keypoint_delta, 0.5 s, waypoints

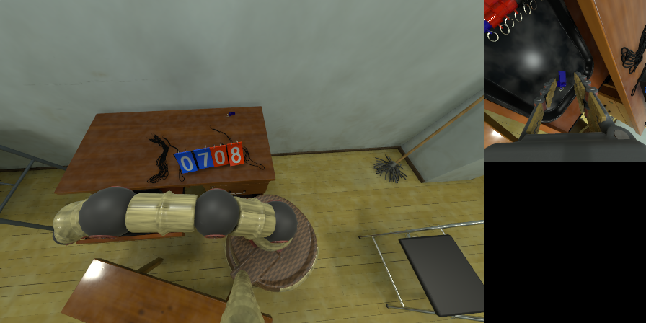R -546 863 208, 23 85 47, 50 -52 69, 41. Base. Camera 937, 1 86 51, 100 -1 0

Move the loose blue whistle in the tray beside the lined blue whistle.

R556476563432504384454568389 B500500500
